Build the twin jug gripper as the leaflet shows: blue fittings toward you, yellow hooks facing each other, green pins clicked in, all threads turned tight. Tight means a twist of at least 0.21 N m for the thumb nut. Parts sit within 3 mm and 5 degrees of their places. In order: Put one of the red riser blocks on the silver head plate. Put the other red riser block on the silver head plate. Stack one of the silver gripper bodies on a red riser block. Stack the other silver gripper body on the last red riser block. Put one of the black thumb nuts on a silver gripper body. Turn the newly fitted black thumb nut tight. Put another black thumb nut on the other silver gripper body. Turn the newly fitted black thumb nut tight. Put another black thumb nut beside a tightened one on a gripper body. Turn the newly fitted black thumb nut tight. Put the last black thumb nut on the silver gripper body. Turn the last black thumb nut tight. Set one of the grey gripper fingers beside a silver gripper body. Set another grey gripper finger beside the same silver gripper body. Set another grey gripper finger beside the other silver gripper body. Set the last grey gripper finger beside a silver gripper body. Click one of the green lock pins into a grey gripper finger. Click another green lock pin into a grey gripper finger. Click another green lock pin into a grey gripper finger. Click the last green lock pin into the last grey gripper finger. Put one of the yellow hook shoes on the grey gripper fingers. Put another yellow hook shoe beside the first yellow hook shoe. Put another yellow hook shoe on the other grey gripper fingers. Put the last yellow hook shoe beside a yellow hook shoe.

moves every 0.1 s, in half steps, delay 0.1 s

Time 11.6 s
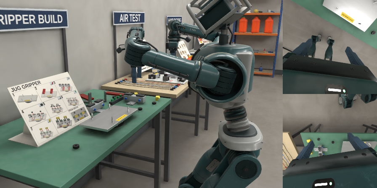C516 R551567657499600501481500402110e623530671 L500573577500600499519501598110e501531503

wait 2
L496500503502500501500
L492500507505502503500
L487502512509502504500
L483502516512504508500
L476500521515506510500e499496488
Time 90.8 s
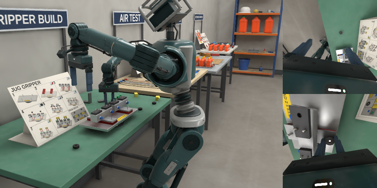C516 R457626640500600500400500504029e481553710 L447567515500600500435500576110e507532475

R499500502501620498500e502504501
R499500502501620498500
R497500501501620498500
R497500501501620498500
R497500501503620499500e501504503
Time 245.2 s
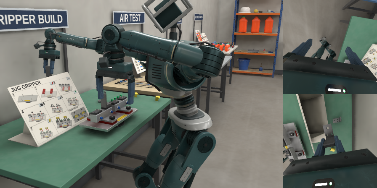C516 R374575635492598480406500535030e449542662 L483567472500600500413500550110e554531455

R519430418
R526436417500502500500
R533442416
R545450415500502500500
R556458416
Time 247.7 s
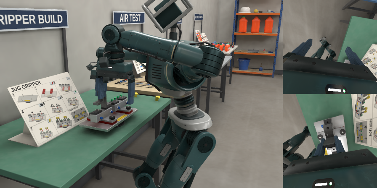C516 R452599591490598480410500543030e455556677 L483567472500600500413500550110e554531455

R500508500
hold
hold
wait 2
R495500488
R489504477
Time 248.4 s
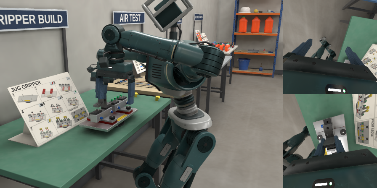C516 R452601591490598480410500543030e455556677 L483567472500600500413500550110e554531455

R487508476502500501500
R491510482
R496510491
R499510497
R500512500
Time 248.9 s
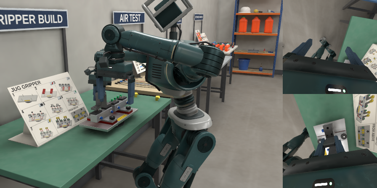C516 R450603586490598481410499543030e452557672 L483567472500600500413500550110e554531455

R499514502
R500512500
R502510501
R502506501
R500502500500502500500
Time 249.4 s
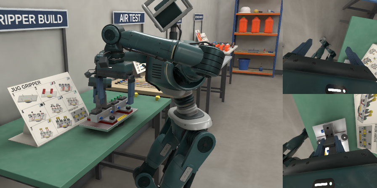C516 R450606586490598481410499543030e453559672 L483567472500600500413500550110e554531455

hold
hold
R499500502500500500512
hold
hold
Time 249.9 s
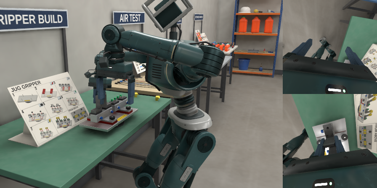C516 R449606587489598481410499544035e453559672 L483567472500600500413500550110e554531455

hold
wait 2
R500486500
R500470500
R501446498
R500430500
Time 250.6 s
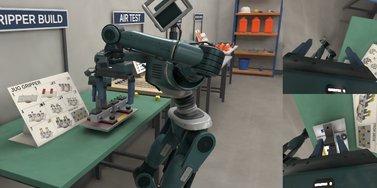C516 R449604587489598481410499544042e453558672 L483567472500600500413500550110e554531455

R496414500500506500500
R489410504500516500500
R478424504503534499500
R470448507503550499500
R467474508500552500500
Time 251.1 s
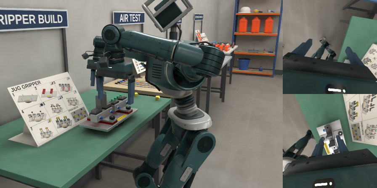C516 R447582587487598483417499555042e452548670 L483567472500600500413500550110e554531455

R471492508500544500500e501486498
R477506506500536500500e501490498
R482510504500528500500
R489512504500516500500
R495512502502508501500
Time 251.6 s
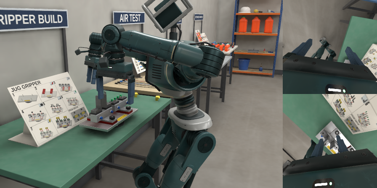C516 R440580589482598488443499582042e451544669 L483567472500600500413500550110e554531455

R500508500
R500504500
hold
hold
B500500499
